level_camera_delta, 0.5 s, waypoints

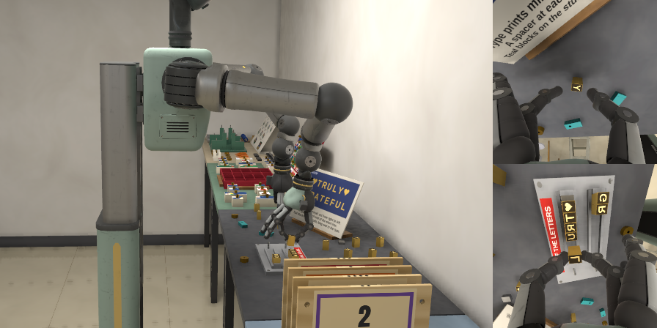R 146 534 1671, -17 99 -2, -98 -17 -11, 14, tips 0 -17 145, 23 78 145, 0 15 146, -23 82 143. L 133 555 1997, 0 100 5, -11 5 -99, 38, tips 0 29 145, 23 -101 131, 0 -27 146, -23 -102 129. Base. Camera 611, 0 19 98, 100 -2 0

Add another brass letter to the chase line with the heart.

R501520495499500501486t500512496i500500500m500482492r500496502 L497516498500501500490t500495500i500498498m500505500r500500499 B500500500
